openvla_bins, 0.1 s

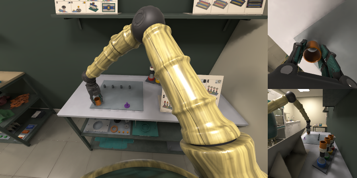R -297 93 802, 0 76 65, 81 -38 45, 45. Base. Head -13 40. Camera 643, 0 -76 -64

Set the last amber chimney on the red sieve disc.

140 118 131 128 128 128 88 128 128 128 128 128
